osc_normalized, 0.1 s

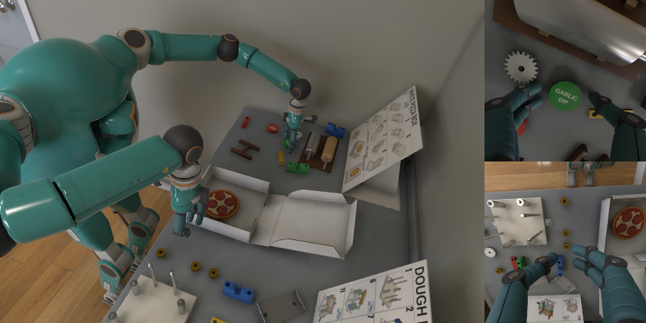R 461 -192 200, 1 0 -100, 0 100 0, 20, tips 0 -19 145, 12 18 146, -12 18 146. L 574 420 19, 1 1 -100, 31 -95 -1, 70, tips 0 45 146, 12 -43 147, -12 -43 146. Base. Camera 678 -566 798, -21 70 -68, 94 34 7

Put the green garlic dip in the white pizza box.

[0.000, 0.000, 0.000, 0.000, 0.000, 0.000, 0.67, 0.000, 0.000, 0.000, 0.000, 0.000, 0.000, 0.000, 0.000, 0.000, 0.000, 0.000, 0.000, 0.000, 0.000, 0.000, 0.03, 0.000, -0.006, 0.000, 0.000, 0.006, 0.000, 0.000, 0.006, 0.000, 0.000, 0.000, 0.000]
